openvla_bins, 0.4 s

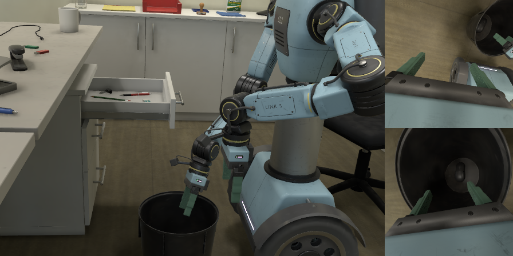R -23 264 1415, -33 95 1, -17 -6 98, 86. L 98 147 1099, -6 93 35, -11 -36 93, 110. Camera 1030, 6 -93 -35

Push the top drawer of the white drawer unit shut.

139 64 121 132 127 135 199 128 128 128 128 128 128 255
